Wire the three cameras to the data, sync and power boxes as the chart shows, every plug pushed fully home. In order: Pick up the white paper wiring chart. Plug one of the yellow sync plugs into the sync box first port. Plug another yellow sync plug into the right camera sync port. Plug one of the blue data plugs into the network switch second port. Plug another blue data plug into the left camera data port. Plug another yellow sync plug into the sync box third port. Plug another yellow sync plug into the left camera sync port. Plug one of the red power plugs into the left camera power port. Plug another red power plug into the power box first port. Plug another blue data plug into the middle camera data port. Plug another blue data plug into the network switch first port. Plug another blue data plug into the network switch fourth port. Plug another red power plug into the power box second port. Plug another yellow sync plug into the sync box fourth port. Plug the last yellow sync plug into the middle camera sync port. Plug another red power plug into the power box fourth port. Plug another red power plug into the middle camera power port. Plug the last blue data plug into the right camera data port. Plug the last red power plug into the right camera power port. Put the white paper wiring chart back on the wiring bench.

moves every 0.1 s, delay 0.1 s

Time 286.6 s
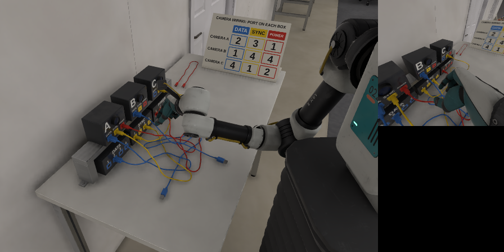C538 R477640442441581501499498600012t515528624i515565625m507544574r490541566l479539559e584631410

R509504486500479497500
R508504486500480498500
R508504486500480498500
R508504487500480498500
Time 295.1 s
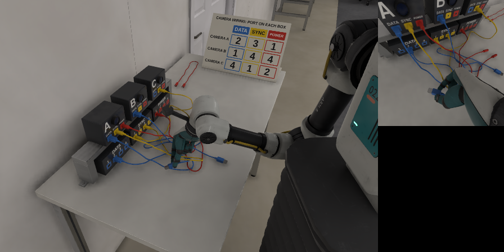C538 R490659411473585455476540589003t515535625i516560626m507545563r490543556l478542551e589634401

B500500501
B498498510
B496495526
B494492544
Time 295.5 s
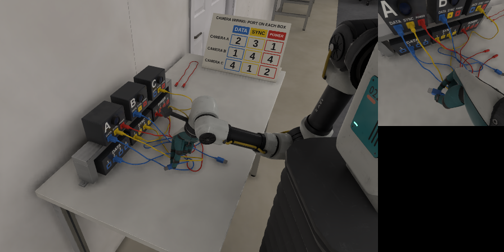C538 R489659408475585454473539588003t515535625i516560626m507545563r490543556l478542551e588634402

B492489557
B490488564
B491488563
B492490556
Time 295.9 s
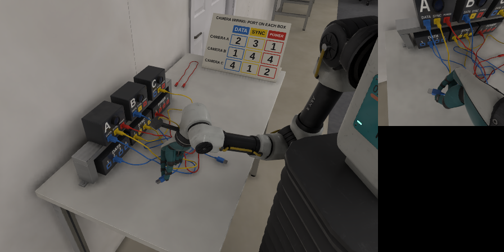C538 R482659392484585450456539581003t514535625i516560626m507545563r490543556l478542551e581634404

B494492543
B496495525
hold
hold
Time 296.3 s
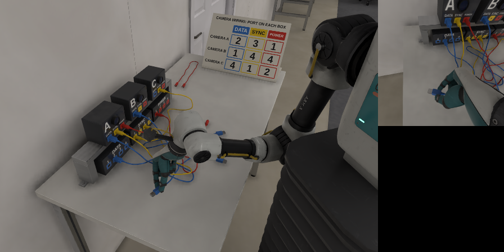C538 R480659386487585449451539578003t514535625i516560626m507545563r490543556l478542551e578634404

hold
B500500500
hold
hold
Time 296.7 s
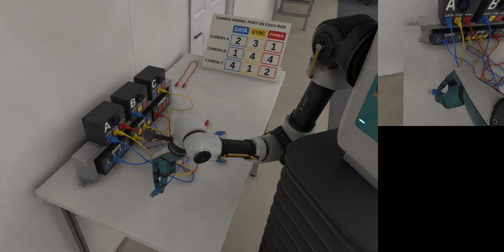C538 R480659386487585449451539578003t514535625i516560626m507545563r490543556l478542551e578634405

R501499500499505499500
R500499499498510497500
R499499498497514495500
R499500497497517494500
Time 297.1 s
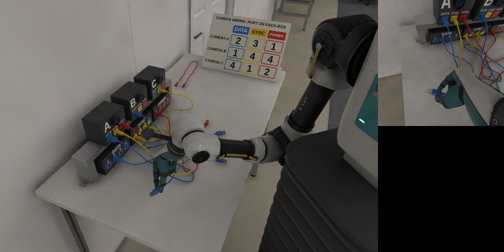C538 R480659386485584448462543582003t514535625i516560626m507545563r490543556l478542551e576634403

R498499497497519494500
R498500497497520495500
R496499498498521496500
R496500498499521496500
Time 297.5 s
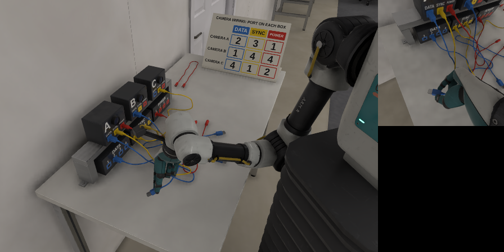C538 R478659385477584450488548587003t514535625i516560626m507545563r490543556l478542551e571634397

R495500498499521497500t503511497
R495501497500521498500
R494502498501521499500
R494502498501521500500
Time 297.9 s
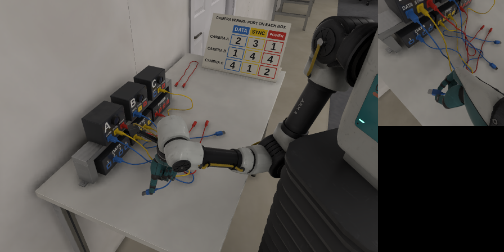C538 R474659385465584460518549586003t514535625i516560626m507545563r490543556l478542551e566633391

R493502499500521501500
R492502499500522501500
R491502500501521501500
R491502501501521501500
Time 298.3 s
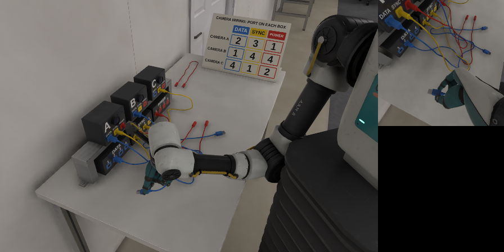C538 R470660385455584470539549578003t514535625i516560626m507545563r490543556l478542551e562631386

R489502504503521502500
R487503508505520502500
R484506515510515501500
R482507522515509500500
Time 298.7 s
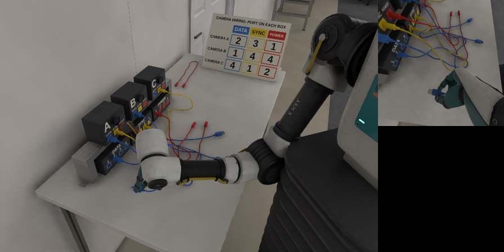C538 R464662389448585489557544569003t514535625i516560626m507545563r490543556l478542551e555629384

R482508526518501499500
R485507527519494499500t504514496i502487496
R488506526519491498500t504516495i502485495
R491504525519490498500t503518494i502483494
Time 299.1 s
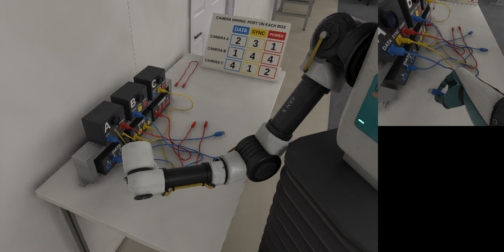C538 R457665401449586509555524580003t516535625i516560626m507545563r490543556l478542551e550626384

R492503523518489498500t502519493i503481493
R492504521517489498500t502521492i504479492
R490504519514490498500t502519493i503481493
R489504516511492498500t501516494i502483494
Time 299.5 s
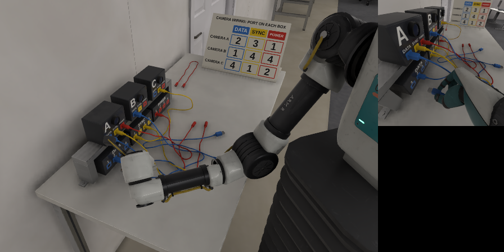C538 R453667410450584521543503590002t516536625i516560626m507545563r490543556l478542551e548626386

R487504511505497499500t500511497i501489497m500500499
R486504507500500501500
R491502503
Ri502488496
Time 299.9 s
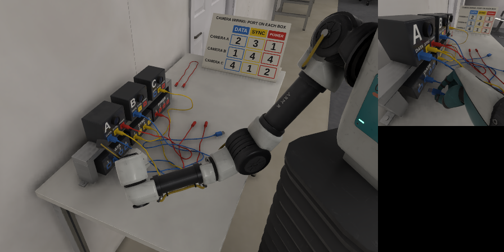C538 R447669414450584523541500591003t515535625i516560626m507545562r490543556l478542551e543623387

hold
hold
hold
R502499500
hold
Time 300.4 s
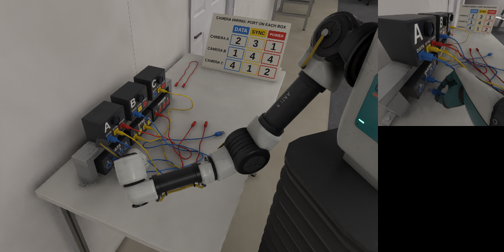C538 R447669414450584522541500591003t515535625i516560626m507545562r490543556l478542551e543623387

R500498500500503501500
R497497500500508502500
R494496501500509503500
R494497502500506502500
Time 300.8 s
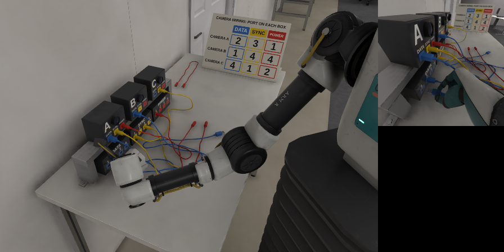C538 R445669414450583526548501588003t515535625i516560626m507545562r490543556l478542551e539620386

R496498503
R498498503
R499498503
R499498502
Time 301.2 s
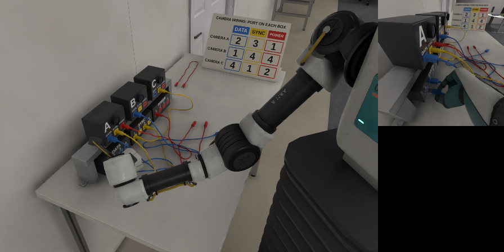C538 R443669415450582527550502587003t515535625i516560626m507545562r490543556l478542551e536618386

R499497502
R500498502
R500498502
hold
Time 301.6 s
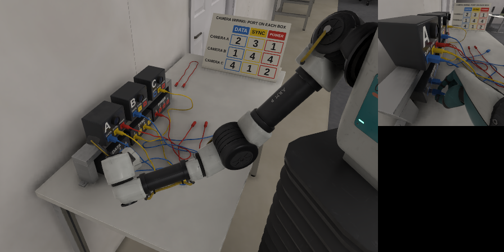C538 R441669416450582527550502587003t513535625i516560626m507545562r490543556l478542551e535617386

Rt502514495i502486495
Rt503516495i502483495
Rt503518494i503482494
Rt504523491i504476490m500500501r500500501
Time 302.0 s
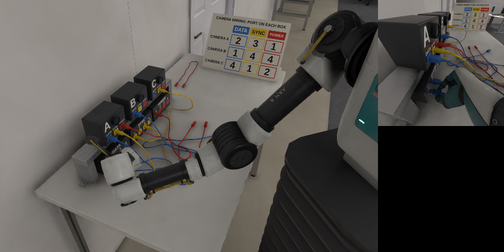C538 R441669416450582527550502587002t513536625i516560627m507545562r490543556l478542551e534617386

R502497500t506535483i507465481m500500502
R501497500t507541477i506458474m500500501
R499497500
R499498500r500501499
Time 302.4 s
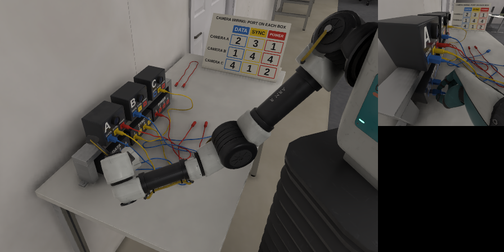C538 R441669416450582527550501587000t511538624i516560626m507545563r490543557l478542551e534616386

R499497500
R499497501
R499497501
R498498501
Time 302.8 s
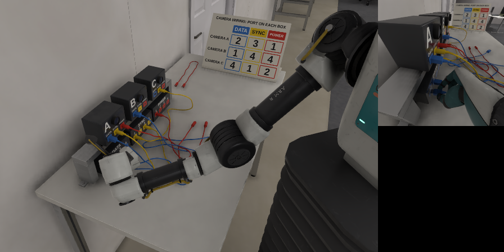C538 R440669416450582527550501587000t510540623i516562627m507545563r490543556l478542551e532615385

R498497501
R497497501
hold
R496497502
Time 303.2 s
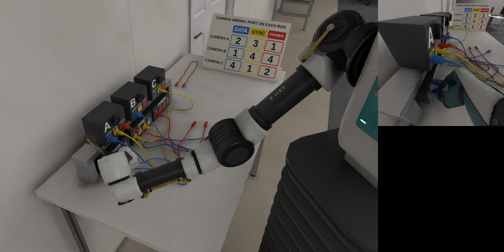C538 R439669416451583527550501586000t509541623i515563627m507545563r490543556l478542551e531614385

hold
hold
hold
R498498502
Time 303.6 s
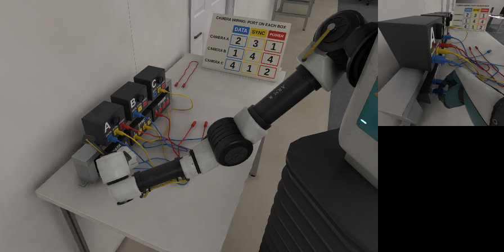C538 R439669417451583527550501586000t508542622i515564627m507545563r490543556l478542551e530613385

R497498503
hold
hold
hold
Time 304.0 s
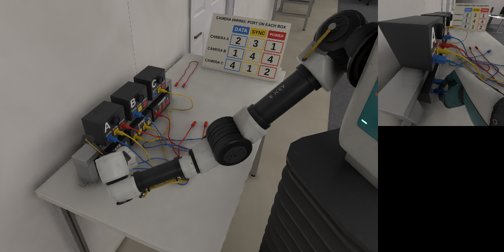C538 R438669417451583527550501586000t507542622i515564627m507545563r490543556l478542551e529612385

hold
R499499504
R499499505
hold
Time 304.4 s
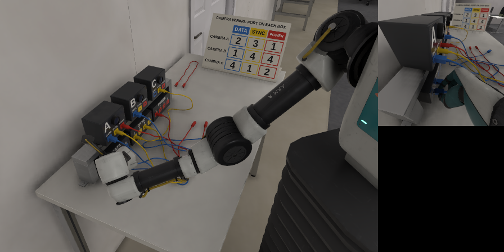C538 R438669417451583527550501586000t507542622i515563627m507545563r490543556l478542551e529612385

R500499505
hold
hold
hold
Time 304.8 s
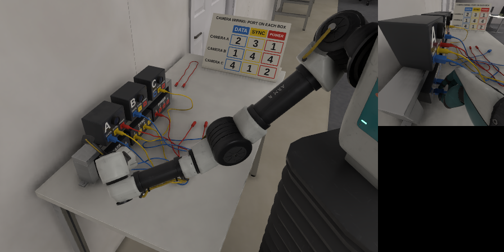C538 R438669416451583527550502586000t508542622i515563626m507545563r490543556l478542551e529612385

R500499506
R500499507
hold
hold
R502498504
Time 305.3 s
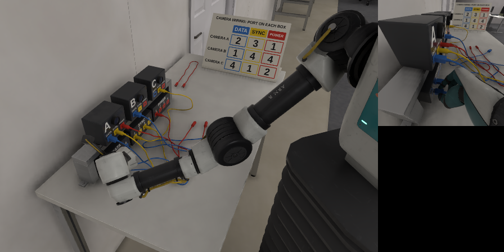C538 R438669416451583527550502586000t508541622i515563626m507545563r490543556l478542551e530612385

R505498503t509528486i507464483
R505498502t503510497i502487497
Rt499499500i499501500
Rt499498500i499504500
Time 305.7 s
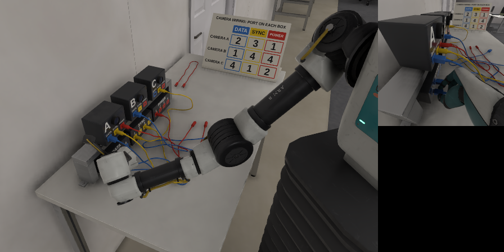C538 R439669417450582527550502587000t508539623i515563627m507545563r490543556l478542551e531614385

R504498502t500497499i499506499
Rt505491500i500506499m500500502r500498503l500499502
Rt507490501i500501499m500499507r500499503l501498505
Rt507492501m500499505r500498506l500499504
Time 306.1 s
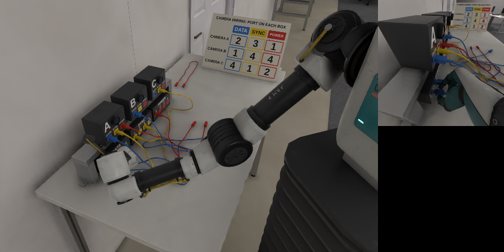C538 R438669417450582527550502587010t511530623i515566625m507544566r490542558l478540553e531614386

R506498500t504498501i500499500r500499503
R509498498m499499504r500500502l500500502
R514498495r500500502
R516498494
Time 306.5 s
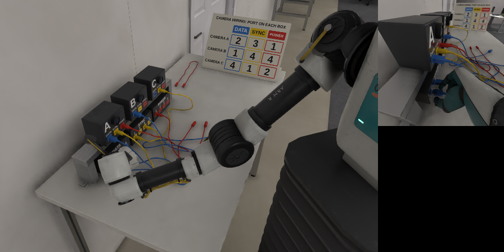C538 R440669416450582527550502587011t515528624i515565625m506543571r490541562l478540557e534616386

R515499494m500500502r500500502l500500502
R511499497m500501502r500500502
Rr500500502
R503498500l501500501
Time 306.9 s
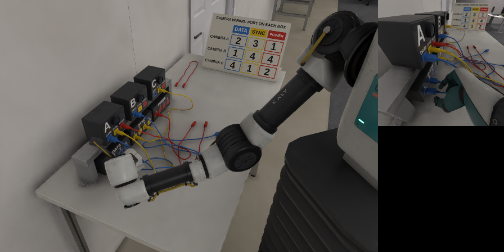C538 R444669415450582527549502587011t515528624i515565625m506543574r490541565l478540558e537619386

Rr500499501
Rr500499501
Rl500499501
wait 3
R503498499
hold
hold
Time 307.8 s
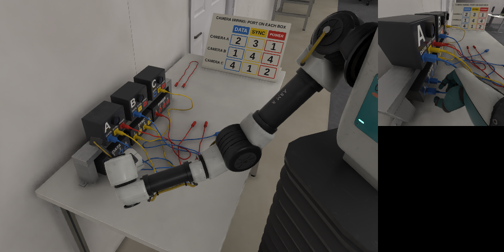C538 R444669414450582527550502587011t515528624i515565625m506543574r490540566l478539560e537619385

hold
Rt500504500i500496500
hold
Rt500504500i500496500
Rt500504500i501495500
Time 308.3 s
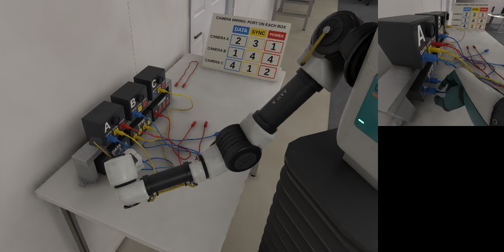C538 R444669414450582527550502587006t515532624i515562625m506543574r490540566l478539560e537619385

Rt500504500
Rt500504500i501495500
Rt500504500i499500500
Rt500504500
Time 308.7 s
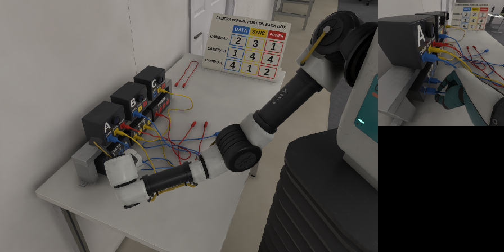C538 R444669415450582527550502587000t515537624i516558626m506543574r490540566l478539560e537619385

Rt500504500i500501500
Rt500504500
Rt500504500
Rt500505500
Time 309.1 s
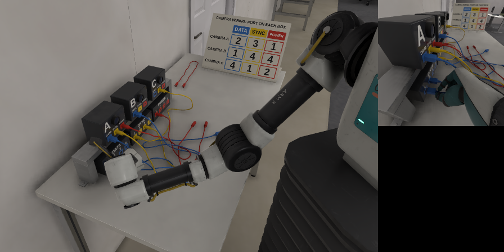C538 R444669414450582527550502587000t515541624i516559626m506544574r490540566l478539560e537619385

Rt500505500
Rt500503499i500496499
Rt500507497i501491497m500500498r500500498l501501498
Rm500500497
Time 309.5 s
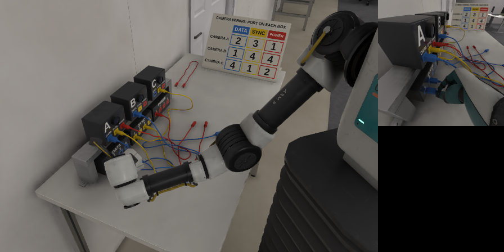C538 R444669414450582527550502587000t515543624i516558626m506544574r490540566l478539559e537619385

Rm500500497r500500497l501500497
Rm500500497l500500498
Rm500500497r500500497l500500498
Ri501493498m500500497r500501498l500501498
hold
R502498500
R501498500m500500501
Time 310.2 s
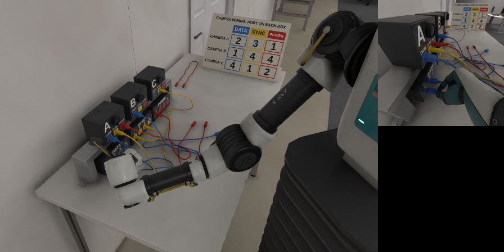C538 R444669414450582527550501587000t515544624i516556625m506544568r490541561l479540555e537619385

R500498501
R499498501
R498498502l500500501
R498498502r500500501
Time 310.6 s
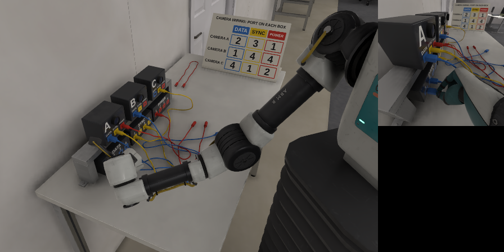C538 R443669415450582527550501587000t514545623i516556625m506544569r490541561l479540555e536618385

R497498502m500500501l500499501
R496498502
R496498503
Rr500500501
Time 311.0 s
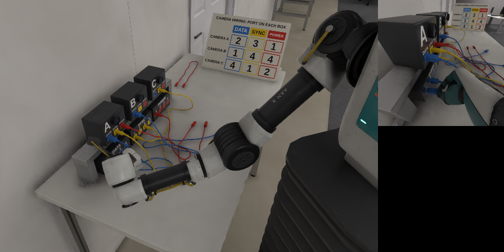C538 R443669415451583527550501587000t513546623i516556625m506544570r490541562l478539556e535617385

Rm500500501
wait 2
R497497503
R497496503
R496496503l501500501
hold
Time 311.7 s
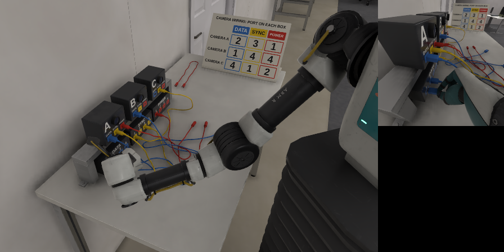C538 R443669415451583527550501586000t513546623i516557625m506544571r490541563l478539556e534617385

R495496503
hold
hold
R496498503
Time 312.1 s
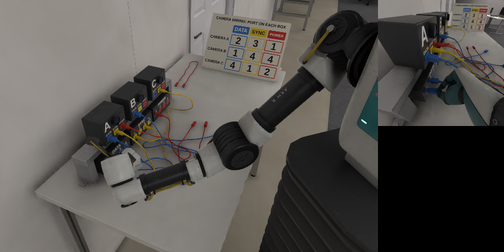C538 R443669415452583527550501586000t513546623i516557625m506544571r490541563l479539557e534616385

R496500503
R495500504
R494499504
hold
hold
